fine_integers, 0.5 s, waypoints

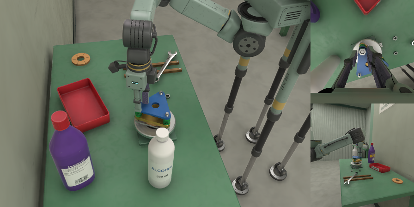R 684 155 144, 0 0 -100, -52 -86 0, 27. Base. Camera 847 765 816, -22 -64 -73, -95 31 2
68393,15505,14357,30251,-8446,14,2717,0,0,0

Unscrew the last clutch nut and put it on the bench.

68628,15774,14304,26161,-17384,20,2721,-39,-2,0
